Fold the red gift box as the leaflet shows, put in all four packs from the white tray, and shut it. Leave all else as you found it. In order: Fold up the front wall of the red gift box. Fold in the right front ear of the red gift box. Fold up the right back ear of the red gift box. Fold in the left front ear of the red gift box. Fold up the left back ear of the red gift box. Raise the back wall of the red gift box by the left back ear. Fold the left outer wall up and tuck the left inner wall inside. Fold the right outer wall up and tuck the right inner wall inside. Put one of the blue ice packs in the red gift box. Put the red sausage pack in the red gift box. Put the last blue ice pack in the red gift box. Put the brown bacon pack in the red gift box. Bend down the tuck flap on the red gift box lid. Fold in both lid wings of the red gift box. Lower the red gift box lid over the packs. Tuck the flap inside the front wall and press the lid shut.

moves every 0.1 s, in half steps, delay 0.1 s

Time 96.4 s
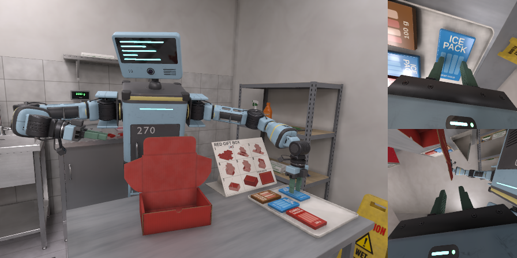C509 R419543454594520528471504595031e316528495 L627614506500600500586500552040e587533567

L500476500
L500476500500500500518
L500476500
L500480500
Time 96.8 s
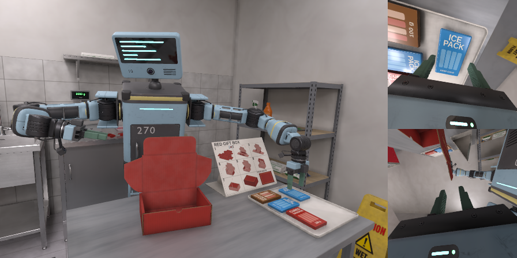C509 R419543454594520528471504595031e316528495 L627608507500600500586500552086e588532569

L500488500
hold
hold
hold
L498514500
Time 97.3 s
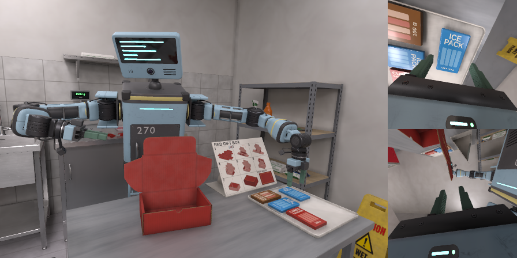C509 R419543454594520528471504595031e316528495 L627605507500600500586500552087e588531569

L496530498500502500500
L496542498
L498546498e496510482
L498542498
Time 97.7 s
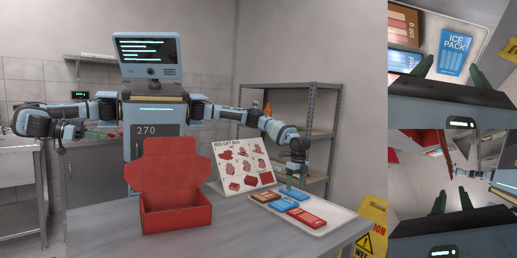C509 R419543454594520528471504595031e316528495 L627611506500600500586500551087e587533568

L500530498
L500520500
L500506500
hold
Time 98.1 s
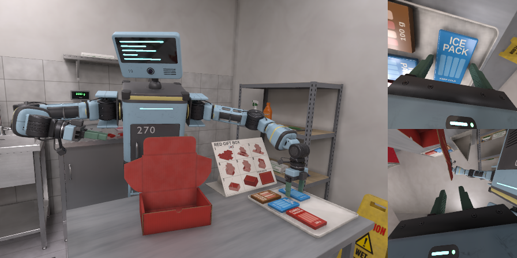C509 R419543454594520528470504595031e316528495 L627618506500600500586500551087e587535565

L500498500500500500484
hold
L500500500
hold
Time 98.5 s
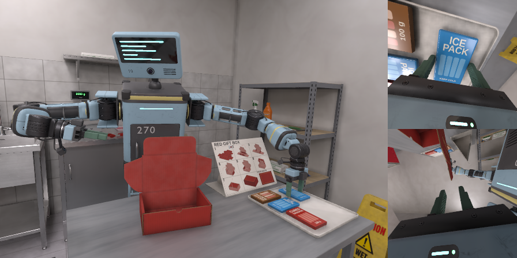C509 R419543454594520528470504595031e316528495 L627618506500600500586500551075e587535565

hold
L500500500500500500495
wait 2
L500480500
L500460500
L496444496
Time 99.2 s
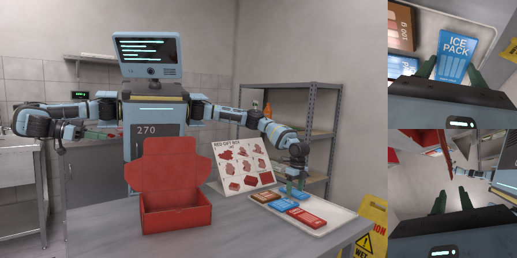C509 R419543454594520528471504595031e316528495 L627615506500600500586500551075e587534566

L490444492500510500500
L486454490500544500500
L482466488500580500500
L478474483500596500500
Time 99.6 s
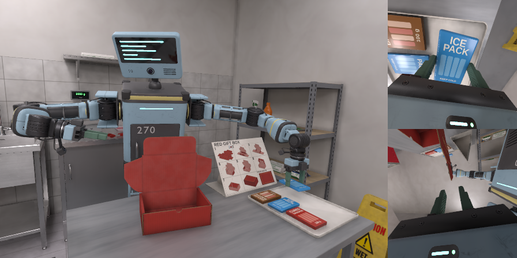C509 R419543454594520528471504595031e316528495 L624605504500600500595500531075e588530569

L476476481500600500500e500488496
L475478479500600500500e500488492
L473478479500600500500e500492494
L473478479500600500500e500494494
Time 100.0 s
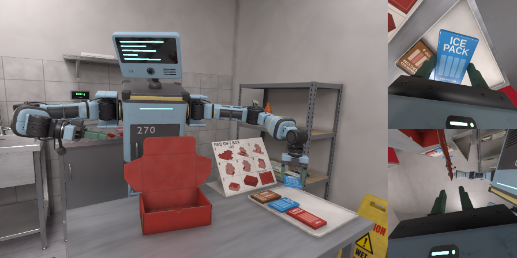C509 R419543454594520528470504595031e316528495 L619600500500600500591500459075e588528568

L475478477498600500500e500494490
L473478479500600500500e498494492
L473478479500602500500e498494490
L473480479500602500500e498494490
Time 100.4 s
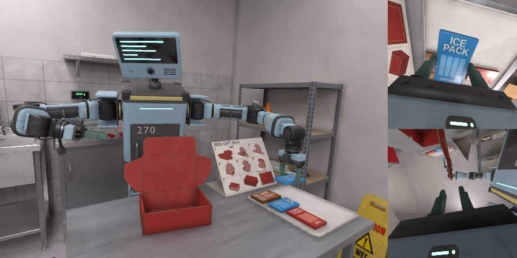C509 R419543454594520528471504595031e316528495 L613595496500600500539500408075e588527567

L475478479500598502500e498494490
L475478479500596502500e498494490
L476482481498588500500e500496488
L486488490498554500500
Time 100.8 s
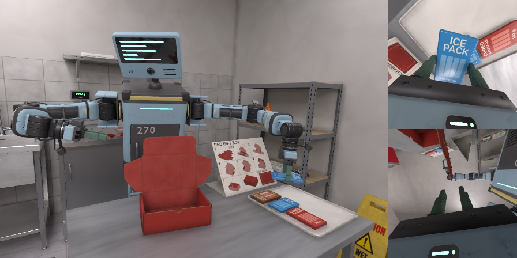C509 R419543454594520528470504595031e316528495 L608591491500600500468500405075e587526565

L496496498500518500500
L500500500
L500500500500500500500
hold
B498502494
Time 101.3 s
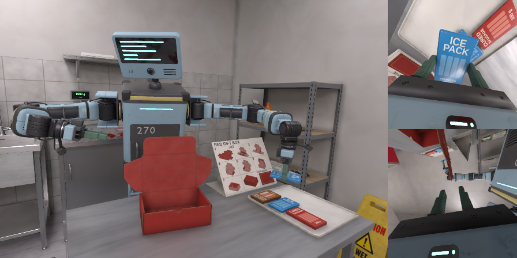C509 R419543454594520528471504595031e316528495 L607590491500600500454500411075e587526564

B496505484
B493508472
B489511461
B486514451
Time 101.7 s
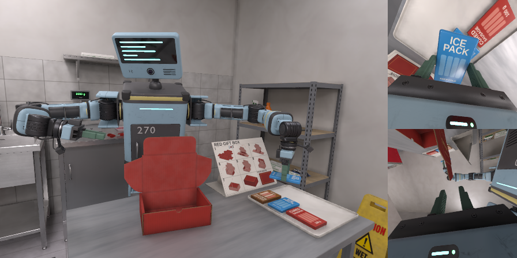C509 R415543457595520524475504597031e314528503 L604590485500600500450500414075e588526560

B485517442
B483519435
B482521429
B481523424
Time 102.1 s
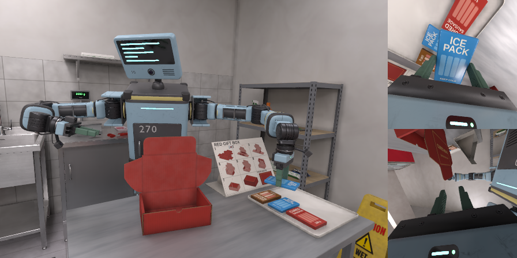C509 R402543471598520508491504600031e310528533 L593590468500600500436500423075e589526544

B480524421
B479523421
B480523421
B481523424
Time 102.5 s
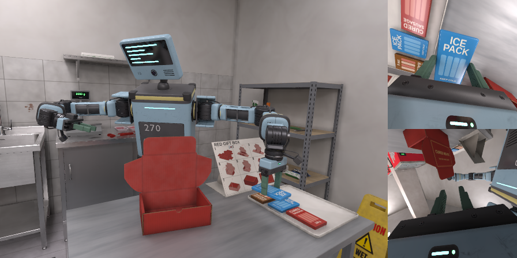C509 R388543494597520485514504599031e313528576 L573590446500600500420500440075e587526521

B482521429
B483519434
B485517441
B487514451
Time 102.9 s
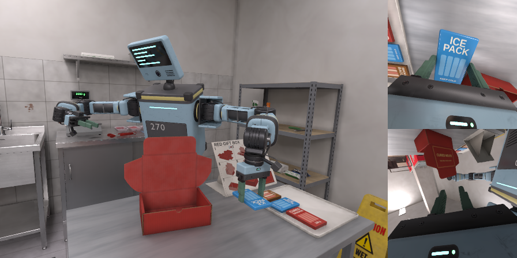C509 R380543517591520465535504593031e324528613 L551590431500600500409500459075e580526501

B489511462
B492508472
B496505483
hold
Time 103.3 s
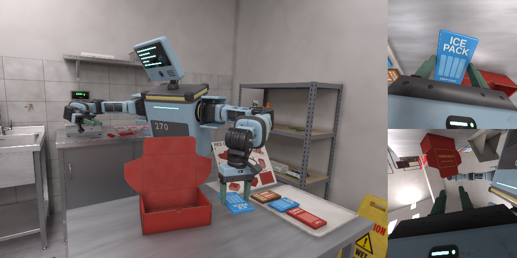C509 R378543531586520454547504588031e334528634 L537590425500600500405500470075e575526490

hold
hold
hold
hold
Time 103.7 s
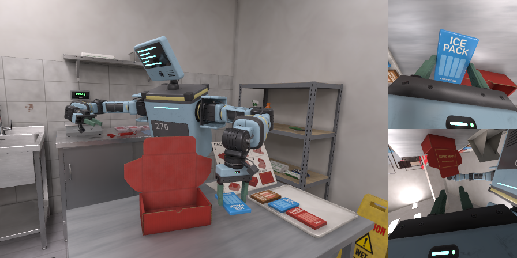C509 R378543532586520453547504588031e335528635 L535590424500600500404500471075e574526489

hold
hold
L478500507
L454500515
